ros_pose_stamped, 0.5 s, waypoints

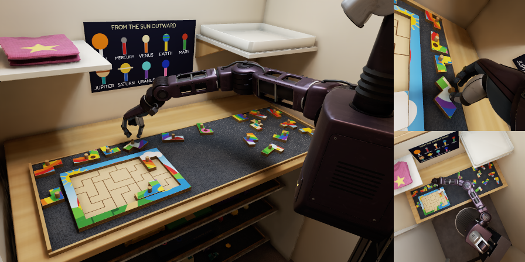R 675 -152 63, 0 1 -100, 95 30 0, 20, tips 12 23 105, 20 56 106, 5 56 106, -8 34 56, -18 33 50. Base. Camera 132 523 572, 36 -79 -49, -89 -45 7
pose: {position: {x: 0.6750, y: -0.1517, z: 0.0630}, orientation: {x: -0.593, y: -0.805, z: -0.002, w: 0.002}}
gripper: {position: 0.0201}
thumb: {thumb_x: 0.0124, thumb_y: 0.0231, thumb_z: 0.1046}
index: {index_x: 0.0197, index_y: 0.0557, index_z: 0.1055}
middle: {middle_x: 0.0054, middle_y: 0.0559, middle_z: 0.1055}
ring: {ring_x: -0.0080, ring_y: 0.0335, ring_z: 0.0556}
little: {little_x: -0.0178, little_y: 0.0327, little_z: 0.0497}
base: {forward: 0.0000, left: 0.0000, turn_left: 0.000}

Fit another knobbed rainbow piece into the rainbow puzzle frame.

pose: {position: {x: 0.6795, y: -0.1562, z: 0.0570}, orientation: {x: -0.606, y: -0.796, z: -0.001, w: 0.000}}
gripper: {position: 0.0199}
thumb: {thumb_x: 0.0125, thumb_y: 0.0233, thumb_z: 0.1046}
index: {index_x: 0.0197, index_y: 0.0558, index_z: 0.1055}
middle: {middle_x: 0.0054, middle_y: 0.0560, middle_z: 0.1055}
ring: {ring_x: -0.0080, ring_y: 0.0334, ring_z: 0.0556}
little: {little_x: -0.0175, little_y: 0.0328, little_z: 0.0492}
base: {forward: 0.0000, left: -0.0002, turn_left: 0.000}
